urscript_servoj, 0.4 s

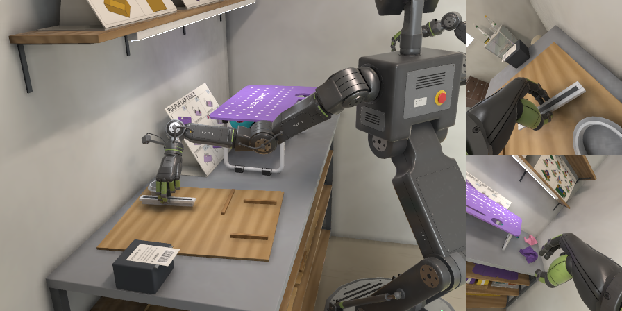R joints -20 76 57 124 101 -63 -1, 397 -337 384, 41 23 -88, 77 43 47, 31, tips 15 24 124, 24 69 125, 6 69 125, -10 40 66, -21 39 59. L joints 44 34 50 47 -52 -93 79, 310 737 46, 1 0 -100, 78 -62 0, 21, tips 15 -30 124, 24 -66 125, 6 -66 124, -9 -40 58, -21 -41 53. Torso joints 408. Base. Camera -1077 1164 742, 84 -41 -36, -46 -89 -5
servoj([-0.3416, 1.3337, 0.9905, 2.1603, 1.7606, -1.0909, -0.0112]) # right
rq_move(174) # right
set_thumb([0.015, 0.024, 0.124]) # right
set_index([0.024, 0.069, 0.125]) # right
set_middle([0.006, 0.069, 0.125]) # right
set_ring([-0.010, 0.040, 0.066]) # right
set_little([-0.021, 0.039, 0.059]) # right
servoj([0.7718, 0.6020, 0.8715, 0.8283, -0.9149, -1.6148, 1.3741]) # left
rq_move(200) # left
set_thumb([0.015, -0.030, 0.124]) # left
set_index([0.024, -0.066, 0.125]) # left
set_middle([0.006, -0.066, 0.124]) # left
set_ring([-0.009, -0.040, 0.058]) # left
set_little([-0.021, -0.041, 0.053]) # left
set_torso([0.408])
set_base([0.000, 0.000, 0.0000])

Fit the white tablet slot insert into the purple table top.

servoj([0.7199, 0.5530, 0.8579, 1.1075, -0.8692, -1.6895, 1.0948]) # left
rq_move(238) # left
set_thumb([0.016, -0.047, 0.119]) # left
set_index([0.023, -0.056, 0.122]) # left
set_middle([0.006, -0.058, 0.121]) # left
set_ring([-0.010, -0.041, 0.056]) # left
set_little([-0.021, -0.042, 0.051]) # left
